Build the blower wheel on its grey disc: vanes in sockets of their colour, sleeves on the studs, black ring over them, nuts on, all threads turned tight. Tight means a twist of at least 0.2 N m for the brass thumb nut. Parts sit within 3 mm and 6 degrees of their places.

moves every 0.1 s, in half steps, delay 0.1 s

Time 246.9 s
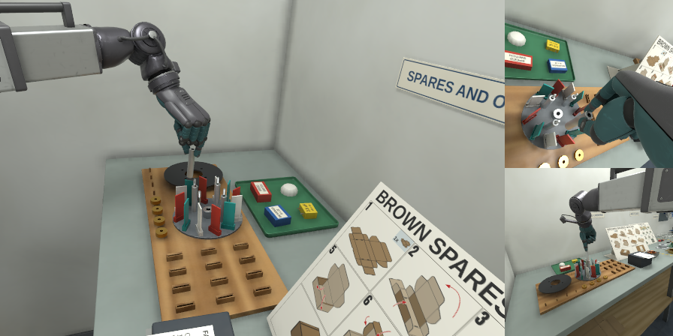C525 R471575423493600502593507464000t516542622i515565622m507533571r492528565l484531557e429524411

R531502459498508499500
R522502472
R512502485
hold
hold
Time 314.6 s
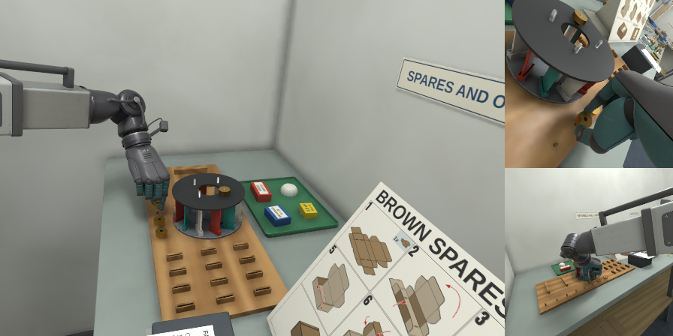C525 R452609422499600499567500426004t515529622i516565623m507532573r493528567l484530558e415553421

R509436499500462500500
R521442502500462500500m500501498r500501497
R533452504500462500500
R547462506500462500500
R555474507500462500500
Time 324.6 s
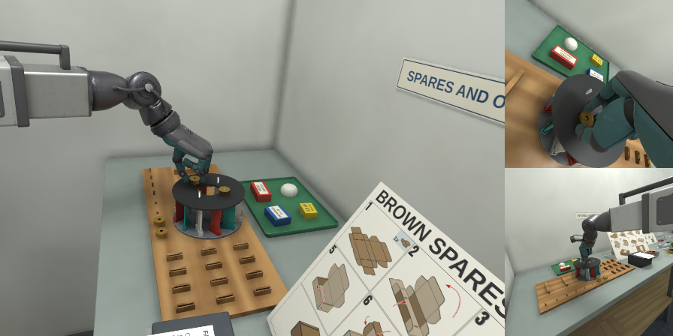C525 R473594426498600500599502515003t515531622i516566623m507532575r492528568l484530559e427541405

R503498497498616499500m500501498r500500496l500501499
R503498497497616501500m500501498
R503498497497614501500
R501498496499616502500
R501500498499616504500
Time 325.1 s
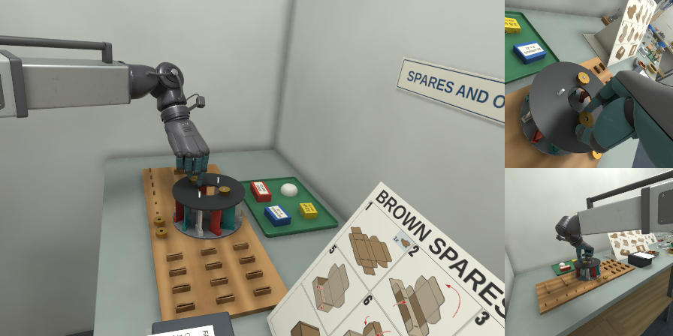C525 R473594426500600500555500417004t515530622i516565623m507533570r492529564l483531556e437541429

R501498498499586504500
R501498498499542504500
hold
hold
R501498498499492502500t502514496i501488498
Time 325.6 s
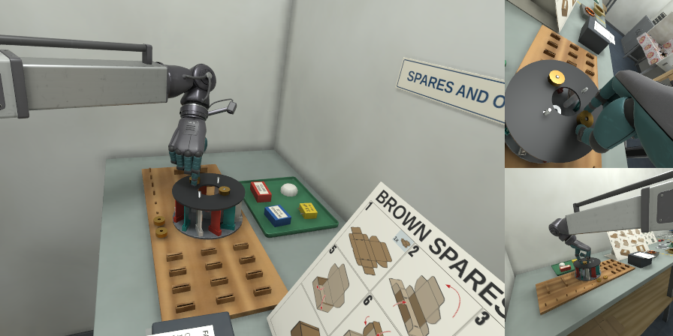C525 R473594426500600500499500400004t515531622i516565623m507533570r492529564l483531556e452542437

R501498498502454501500t501507498i500494499r500500499
R501498498502412501500t499500500i501500500r500500501l499500500
R500498496500390500500t500499500i501500500r499500500l500500499
R501500498500384500500t499499500i500501500r500500499l501500500
R501500498501382498500i500501500r500500499l501500500
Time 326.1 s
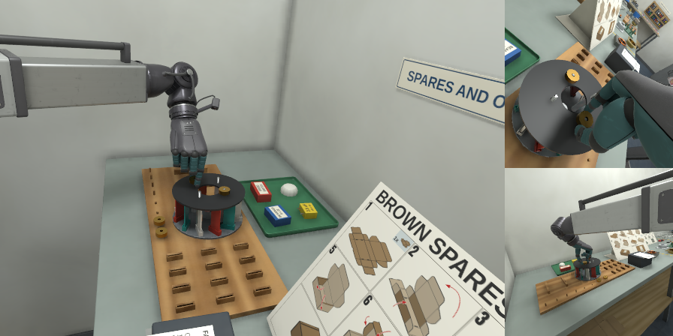C525 R473594426499600500538500408005t515529622i516567623m507533570r492529565l482531556e440541431

R501500498501384498500t499499500i500502500m500500501r500500501l500500501
R501500498503384499500t499497499i500503500r500500501
R503500499502384501500
R503498499503382499500t500496500m500500504r500500503l500499504
R503498499503384499500t500502500i499499500m499503516r500503512l500501515
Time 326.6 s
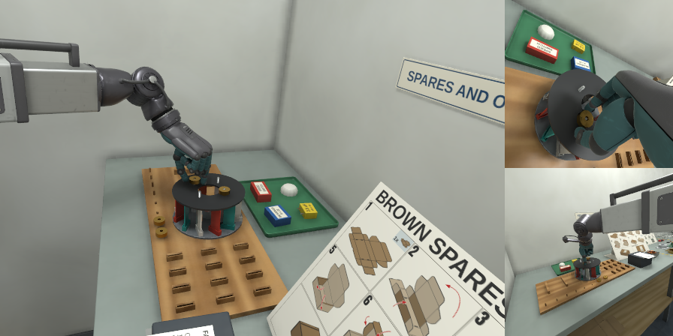C525 R473594426498600499600502495010t514526622i516569623m507533571r492529566l483531556e428541408

R503498497503386497500t500505500i499496500
R503498497503388499500
R505498498504388500500t501504500i501494499m500502503
R504498500504386500500t500504500i500499500
R504498501504384500500t500501500i500497500
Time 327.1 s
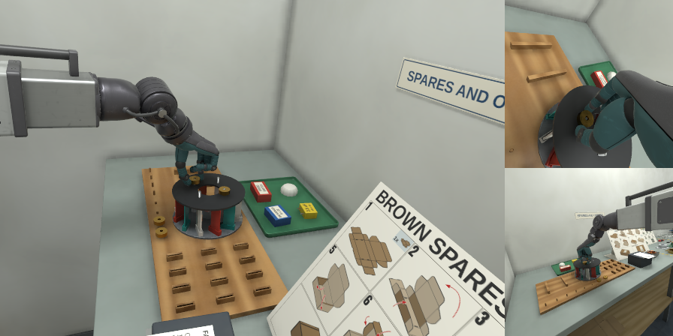C525 R473594426499600498557502582007t515529622i515567623m506536587r492532578l482532570e440541389

R502498501502394501500t500506498i501492499m500499498r500499498l500500499
R504498500502466501500t500511496i502487498m500498496r500499496l501499497
R504500500502552501500t500514495i502487497m500498496l502499496
R501500498502602501500t500516495i502487497m500498496r500499496l502499496
R503500499500614500500m501498496r500499496l502499496
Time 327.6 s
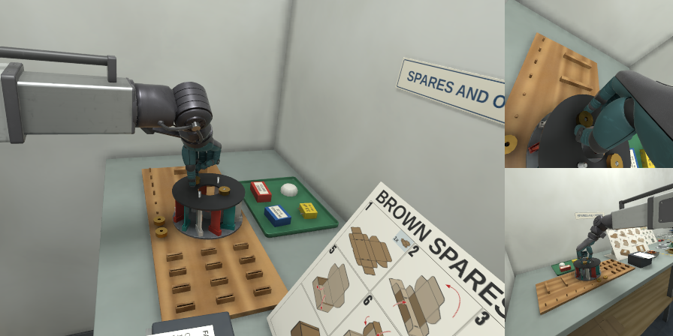C525 R473594426499600499515501599005t516529622i516565623m506535584r492531576l483531567e451541387

R503500499500612500500i502486497m501499496r500499496l501499496
R503498499501610498500i502485497m500499496r500499496l501499496
R503498499499610497500t502513496m500499496r500499496
R504500500498614499500t501513496m500499496r500499496l500500498
R503500499498616499500m500499496r500499496
